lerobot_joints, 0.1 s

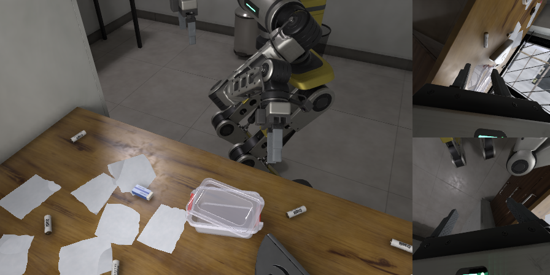R joints 120 12 -90 98 -60 92 -94, 341 21 554, 0 0 -100, 0 100 0, 110. L joints 46 -12 60 141 140 91 66, 273 535 452, 28 71 -65, 16 63 76, 47. Torso joints 228. Camera 573 1011 1007, -20 -72 -67, -95 30 -3
{"right_j1.pos": 119.9, "right_j2.pos": 12.0, "right_j3.pos": -90.2, "right_j4.pos": 98.1, "right_j5.pos": -60.2, "right_j6.pos": 91.8, "right_j7.pos": -93.5, "right_grip.pos": 100, "left_j1.pos": 45.7, "left_j2.pos": -12.0, "left_j3.pos": 60.3, "left_j4.pos": 141.0, "left_j5.pos": 140.1, "left_j6.pos": 90.8, "left_j7.pos": 65.6, "left_grip.pos": 43, "t1.pos": 228.0}

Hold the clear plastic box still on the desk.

{"right_j1.pos": 119.9, "right_j2.pos": 11.9, "right_j3.pos": -90.2, "right_j4.pos": 98.0, "right_j5.pos": -60.1, "right_j6.pos": 91.8, "right_j7.pos": -93.5, "right_grip.pos": 100, "left_j1.pos": 38.2, "left_j2.pos": -16.9, "left_j3.pos": 57.9, "left_j4.pos": 142.4, "left_j5.pos": 146.7, "left_j6.pos": 80.3, "left_j7.pos": 69.3, "left_grip.pos": 35, "t1.pos": 227.8}
